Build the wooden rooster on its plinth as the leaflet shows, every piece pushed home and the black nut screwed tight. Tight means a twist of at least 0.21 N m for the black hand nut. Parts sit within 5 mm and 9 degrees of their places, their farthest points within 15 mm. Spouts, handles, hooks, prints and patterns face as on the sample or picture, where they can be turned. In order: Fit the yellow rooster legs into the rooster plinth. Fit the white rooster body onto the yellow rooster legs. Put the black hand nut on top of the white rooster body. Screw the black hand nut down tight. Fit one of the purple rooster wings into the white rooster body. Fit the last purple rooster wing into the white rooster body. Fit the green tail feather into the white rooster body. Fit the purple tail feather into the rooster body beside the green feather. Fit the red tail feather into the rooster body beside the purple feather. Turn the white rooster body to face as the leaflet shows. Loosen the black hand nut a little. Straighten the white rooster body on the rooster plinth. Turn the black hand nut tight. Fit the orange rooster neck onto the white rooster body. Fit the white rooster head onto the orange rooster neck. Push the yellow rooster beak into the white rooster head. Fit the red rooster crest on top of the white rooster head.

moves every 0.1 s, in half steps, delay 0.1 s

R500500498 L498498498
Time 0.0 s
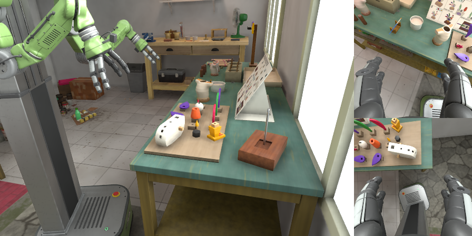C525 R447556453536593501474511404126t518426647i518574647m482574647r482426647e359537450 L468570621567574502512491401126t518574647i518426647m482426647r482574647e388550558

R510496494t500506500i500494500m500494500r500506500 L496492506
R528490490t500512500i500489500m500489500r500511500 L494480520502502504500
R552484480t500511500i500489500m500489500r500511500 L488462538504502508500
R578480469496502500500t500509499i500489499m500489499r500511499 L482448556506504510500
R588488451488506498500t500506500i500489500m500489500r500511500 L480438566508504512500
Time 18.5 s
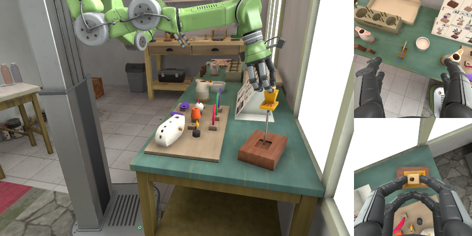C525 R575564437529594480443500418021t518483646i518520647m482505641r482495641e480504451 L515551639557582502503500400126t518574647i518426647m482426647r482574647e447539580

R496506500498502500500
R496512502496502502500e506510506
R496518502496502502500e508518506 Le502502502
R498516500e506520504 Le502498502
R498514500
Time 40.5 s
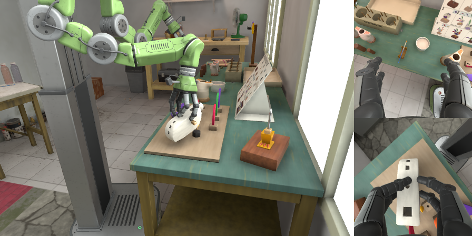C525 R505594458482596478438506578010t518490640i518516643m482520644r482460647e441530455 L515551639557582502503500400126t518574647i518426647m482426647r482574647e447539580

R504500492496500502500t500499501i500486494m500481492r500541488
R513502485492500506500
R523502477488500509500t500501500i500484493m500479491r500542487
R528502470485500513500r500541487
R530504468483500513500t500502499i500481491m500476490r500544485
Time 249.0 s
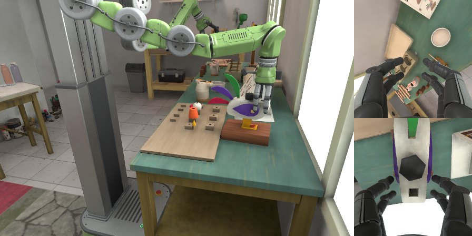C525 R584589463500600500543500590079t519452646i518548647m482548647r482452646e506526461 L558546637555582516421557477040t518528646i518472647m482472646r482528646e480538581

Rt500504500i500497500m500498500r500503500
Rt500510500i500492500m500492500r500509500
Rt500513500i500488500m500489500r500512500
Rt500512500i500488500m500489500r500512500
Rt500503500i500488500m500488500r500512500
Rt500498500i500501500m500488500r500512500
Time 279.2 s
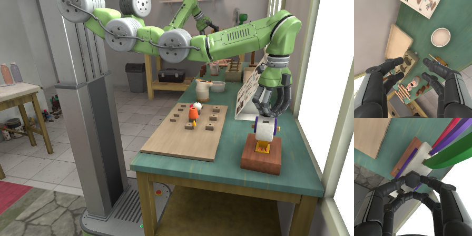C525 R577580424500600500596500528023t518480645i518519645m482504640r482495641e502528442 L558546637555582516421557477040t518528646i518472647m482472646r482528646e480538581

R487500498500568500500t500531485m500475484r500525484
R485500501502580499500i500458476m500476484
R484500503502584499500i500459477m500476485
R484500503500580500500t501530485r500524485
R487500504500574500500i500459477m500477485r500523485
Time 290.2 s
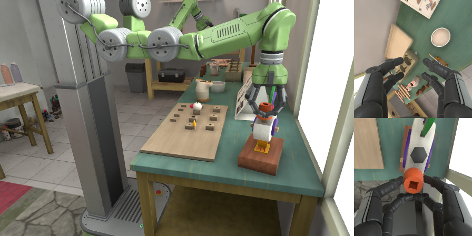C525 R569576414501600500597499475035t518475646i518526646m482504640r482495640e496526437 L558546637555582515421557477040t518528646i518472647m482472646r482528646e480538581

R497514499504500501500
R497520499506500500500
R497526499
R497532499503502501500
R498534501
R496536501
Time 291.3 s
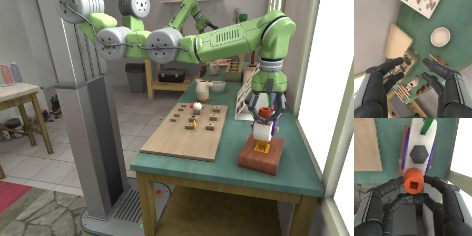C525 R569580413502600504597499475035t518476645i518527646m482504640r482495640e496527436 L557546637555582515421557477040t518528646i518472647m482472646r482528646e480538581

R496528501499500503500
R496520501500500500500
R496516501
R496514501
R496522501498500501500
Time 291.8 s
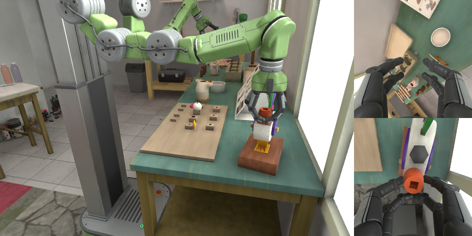C525 R569580413502600505597499475035t518476645i518527646m482504640r482495640e495528436 L558546637555582516421557477040t518528646i518472647m482472646r482528646e480538581

R497532503
R497540503
R499546503500500500500
hold
hold
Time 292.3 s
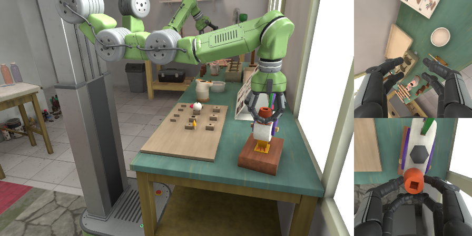C525 R569580413504600505597497475035t518476645i518527646m482504640r482495640e495528436 L557545637555582515421557477040t518528646i518472647m482472646r482528646e480538581

hold
R498534501t501529488i500458480m500479487r500521487
R498524501499500503500t500510497i500484496m500492496r500508496
R500512500t500499500i500500501m500500501r500500501
R498504501500500500500t500499500i500501500m500501500r500499500
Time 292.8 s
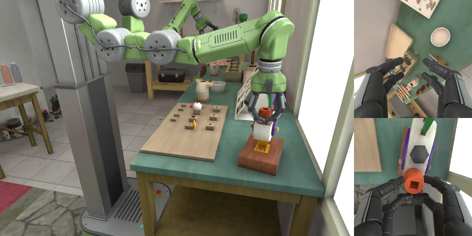C525 R569580413504600505597498475036t518475645i518527646m482505640r482495640e495528435 L558546637555582515421557477040t518528646i518472647m482472646r482528646e480538581

R498502501t500499500i500502500m500501500r500499500
R497498499t500499500i500502500m500501499r500499499
Rt500497500i500505500m500508501r500492501
Rt500490500i500509500m500522504r500478504
Rt500488501i500507500m500524505r500476505
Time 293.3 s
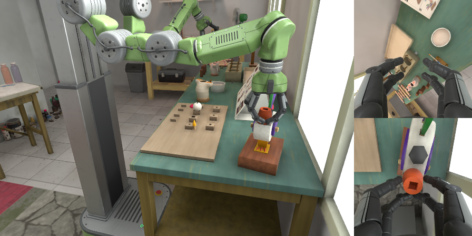C525 R569580413504600506597498475044t518470646i518530647m482508641r482491640e494528436 L558546637555582516421557477040t518528646i518472647m482472646r482528646e480538581

Rt500493501i500503500m500520504r500481504
Rt500500501m500512502r500489502
R496496499t500504500
R496480499r500497501
R496460501
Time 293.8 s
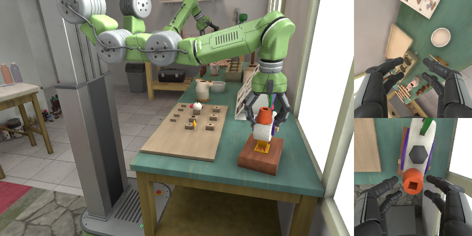C525 R569580413504600505597498475058t518462647i518536647m482534646r482466646e494529436 L558546637555582516421557477040t518528646i518472647m482472646r482528646e480538581

R497436503m500501500
R493424511500498500500t500499500i500501500m500502500r500498500e503462503
R481428540504494499500e492474515 Le502500499
R466446570506490500500
R457468592509486501500
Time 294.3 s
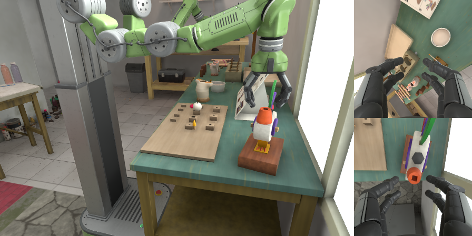C525 R568565417505600506597497477057t518463646i518536647m482536646r482464647e494522437 L558546637555582516421557477040t518528646i518472647m482472646r482528646e480538581

R453484602509484501500
R452494604509484503500
R452498604509484503500
R455502605511484503500
R455506605511484503500
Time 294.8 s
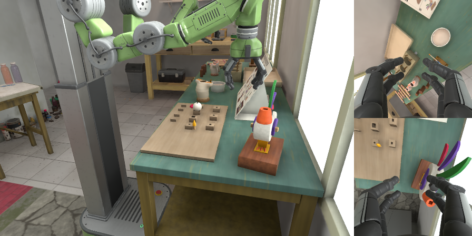C525 R556560443503599513599498490058t518463646i518537647m482536646r482463647e482522449 L558546637555582516421557477040t518528646i518472647m482472646r482528646e480538581

R452512604511484503500
R452518604511484501500
R454526604511484501500
R455534599511484501500e470538531 Le500498500
R456542597509486501500
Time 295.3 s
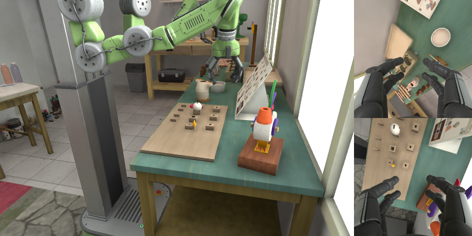C525 R545563470501598521600498504058t518463646i518537647m482536646r482463647e471526459 L558546637555582516421557477040t518528646i518472647m482472646r482528646e480538581

R457550594509486503500
R460556589509486501500
R460566585509486501500
R462572582509488501500
R464574577508490499500
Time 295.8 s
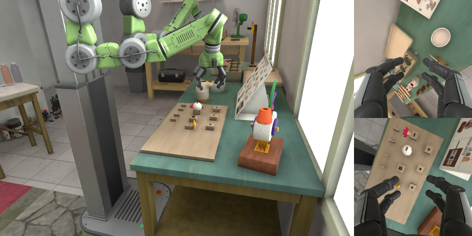C525 R535577495497596528599499517058t518463646i518537647m482536646r482463647e463537465 L558546637555582516421557477040t518528646i518472647m482472646r482528646e480538581

R468578569508490499500 L497498499
R471576564506490500500
R480564549
R487548530504498499500
R494524513
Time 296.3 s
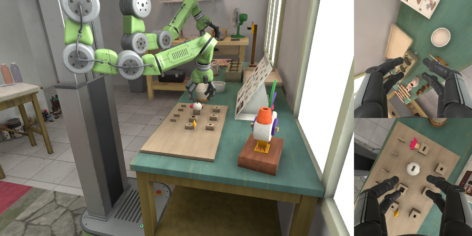C525 R527596513493595532597498525058t518463646i518537647m482536646r482463647e458548469 L558546637555582516421557477040t518528646i518472647m482472646r482528646e480538581

hold
hold
hold
hold
hold
hold
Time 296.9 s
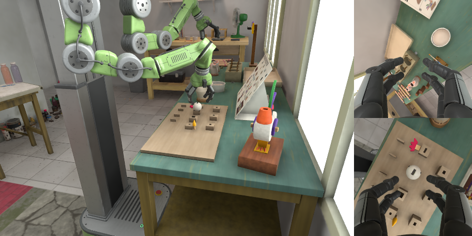C525 R527599514494594533597498525058t518463646i518537647m482536646r482463647e458549470 L558546637555582516421557477040t518528646i518472647m482472646r482528646e480538581

R499500498
hold
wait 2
R497510505499500503500
R497524509499500504500
R496542514
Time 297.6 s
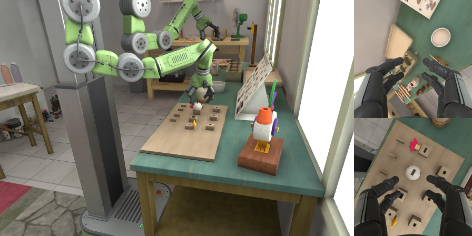C525 R527601515493594533597499525058t518463646i518537647m482536646r482463647e458549470 L558546637555582516421557477040t518528646i518472647m482472646r482528646e480538581

R495550516501500502500t500503500i500497500m500497500r500503500
R494544515t500508500i500492500m500492500r500508500
R495532510t500512500i500488500m500488500r500512500
R497516505t500512500i500488500m500488500r500512500
Ri500492500m500492500
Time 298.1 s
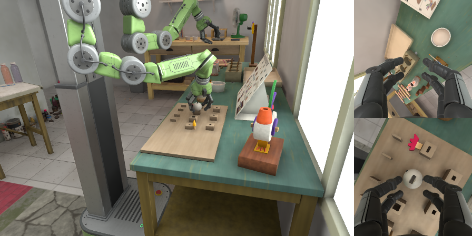C525 R526612519491594533597501525041t518472646i518529647m482528646r482471647e459553471 L558546637555582516421557477040t518528646i518472647m482472646r482528646e480538581

R497500499t500509497i500485496m500487496r500513496
Rt500523490i500466485m500471486r500530486
Rt500535482i500451471m500458474r500542474
Ri500451471m500467479r500534478
Rt500537481i500449469m500474484r500526484
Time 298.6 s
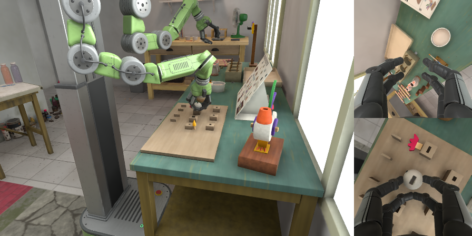C525 R526612519491594533597500525035t518475646i518526646m482505638r482495638e459553471 L558546637555582516421557477040t518528646i518472647m482472646r482528646e480538581

Rm500475485
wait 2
R499482498t501536482i500450470
R499464496
R502456487497492497500t500533484i500454473m500476485r500525484
R505462475494480494500t499517492i500472484m500480488r500521488
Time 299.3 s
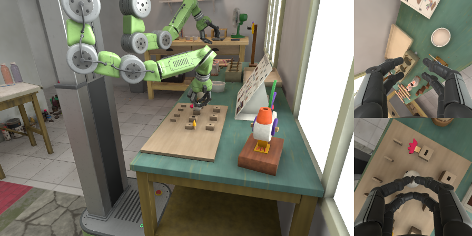C525 R527606518492594533597500525000t519494639i518503638m482505639r482495639e459551471 L558546637555582516421557477040t518528646i518472647m482472646r482528646e480538581

R515460468494472489500t499487507i500517509m500515507r500485507
R515470463494468489500t500487507m500515507
R508484474498478492500i500516507
hold
hold
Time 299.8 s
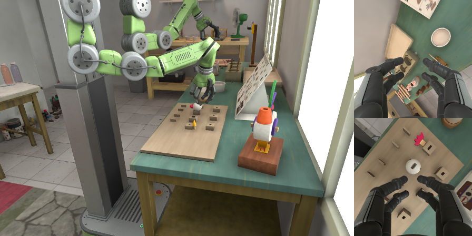C525 R530600511492596528589494545021t518481646i518518646m482518646r482482646e461548471 L558546637555582516421557477040t518528646i518472647m482472646r482528646e480538581

R496492499501506502500t500498500i500502500m500502500r500498500
R494486500504514505500t500493500i500507500m500507500r500493500
R490482503505524509500t500488500i500512500m500512500r500488500
R490484508505528509500t500484500i500516500m500516500r500484500
R489500512504524507500
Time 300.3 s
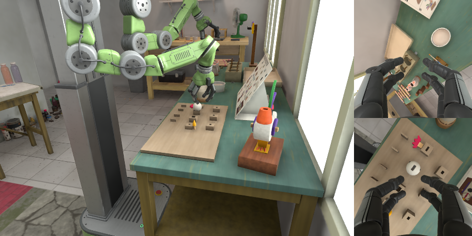C525 R529597512492595531594497534039t519472647i518527647m482527646r482473646e461547470 L558546637555582516421557477040t518528646i518472647m482472646r482528646e480538581

R489516512504516505500
R494514506t500498500
R496506501
hold
hold
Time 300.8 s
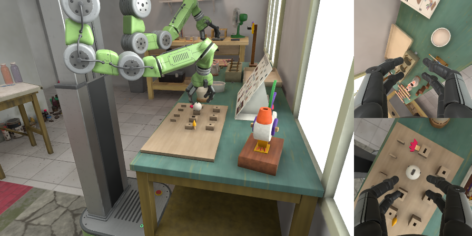C525 R527599514492594534597500525058t519463646i518536646m482537646r482463646e459548470 L558546637555582516421557477040t518528646i518472647m482472646r482528646e480538581

R497512503
R497526509500502500500
R494542515
R494548519t500503500i500497500m500498500r500503500
R494544515500500500500t500508500i500492500m500492500r500508500
R495532510t500512500i500488500m500488500r500512500
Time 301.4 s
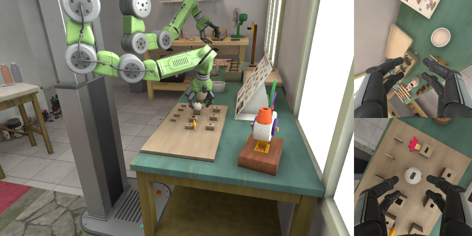C525 R527607517492594533597500524057t519463646i518536646m482537646r482464646e459551471 L558546637555582516421557477040t518528646i518472647m482472646r482528646e480538581

R496516506t500512500i500488500m500488500r500512500
Rt500511500i500489500m500489500r500511500
Rt500509497i500486496m500488496r500512496
Rt500522491i500467486m500472488r500528487
Rt500534482i500451471m500460475r500540475
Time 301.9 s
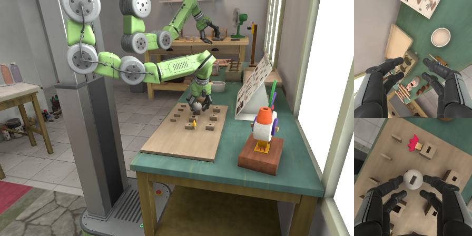C525 R526612519492594533597500524038t519474647i518528647m482521646r482480646e459552471 L558546637555582516421557477040t518528646i518472647m482472646r482528646e480538581

Rt500535482i500452471m500467479r500533479
Rt500538481i500449469m500473484r500527484
Rm500474484r500526485
Rr500526484
Rt500536482i500450470m500474483r500525483
R497498499t500534484i500452473m500476485r500523485
R497482499i500453474m500477486r500522486
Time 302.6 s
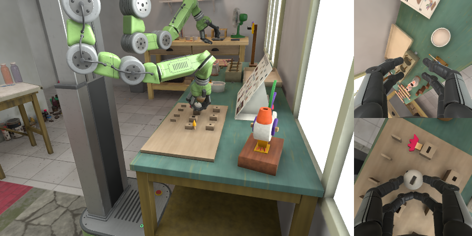C525 R526612519492594533597500524034t519476646i518526646m482505640r482496639e459553471 L558546637555582516421557477040t518528646i518472647m482472646r482528646e480538581

R499464498500498500500t500533485i500453475m500478487r500521487
R504452488499490496500i500454476
R507452477496482493500t499532486m500479487r500520488
R510462467495474491500
R515472461494466489500
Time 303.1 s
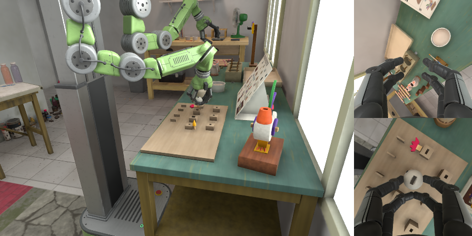C525 R528602516492595531595497532035t518476646i518526646m482506640r482496640e460549471 L558546637555582516421557477040t518528646i518472647m482472646r482528646e480538581

R518478458494464487500t500531486i500455476m500480488r500519488
R518478458494464487500i500455477r500519489
R516478459494464487500t501530487
R516478459492464490500
R516478459492464490500m500480489
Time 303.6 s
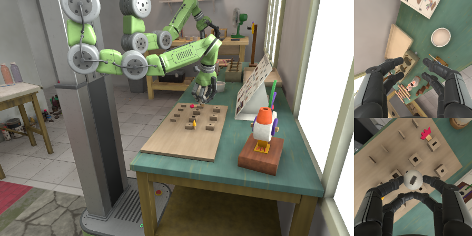C525 R532597505494597524579490561035t518476646i518526646m482506640r482496640e462547470 L558546637555582516421557477040t518528646i518472647m482472646r482528646e480538581

R517478456494464489500
R515480457494462489500
R515478457492464490500
R515478457493464492500i500456478m500481489r500518489e518500496 Le500498500
R517478456493464492500
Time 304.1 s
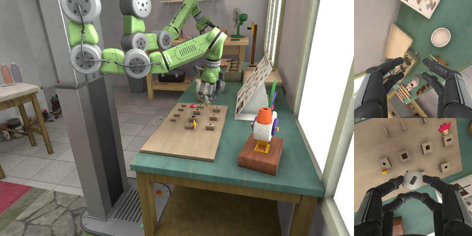C525 R537591494496599516553488584035t519476646i518526646m482506640r482495640e466546468 L558546637555582516421557477040t518528646i518472647m482472646r482528646e480538581

R518480458493462492500
R516478459491462492500
R515478457492464494500t499529488i500457479r500517490
R515478457492464494500
R518478458492464494500e518486492
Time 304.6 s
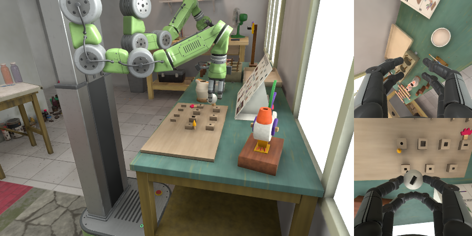C525 R542586483498600509522492597035t518476646i518526646m482506640r482495640e470545466 L558546637555582516421557477040t518528646i518472647m482472646r482528646e480538581

R517478456492464494500e516482492
R517478456491462497500m500482490e515478493 Le500500500
R515480457491462497500e515480493 Le503504501
R517476456491462497500e516480492 Le503504501
R516478459491464499500e516482492 Le503504501
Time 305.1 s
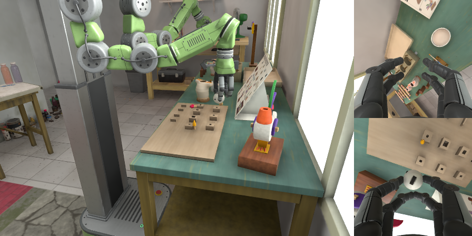C525 R548581472499600501488499599035t518476646i518526646m482506641r482495640e474540464 L558546637555582516421557477040t518528646i518472647m482472646r482528646e480538581

R516478459491464499500
R515480457491464499500
R517478455489462499500
R517478456490462501500
R515478457490464503500
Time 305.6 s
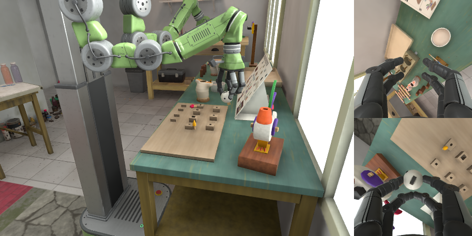C525 R553576460501600492455507589035t518476646i518526646m482506641r482495640e478537462 L558546637555582516421557477040t518528646i518472647m482472646r482528646e480538581

R515478457490464503500
R517478456490462503500
R517478456490462503500
R515478457490464503500
R515478457491464505500
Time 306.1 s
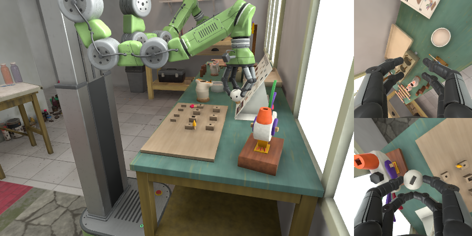C525 R558570449501599485428511568035t518476646i518526646m482506641r482495640e484535460 L558546637555582516421557477040t518528646i518472647m482472646r482528646e480538581

R517476456492464507500
R517476456490464508500t501528488i499458479m500483490
R515478457490464508500
R515478455490464508500
R515478457490464508500
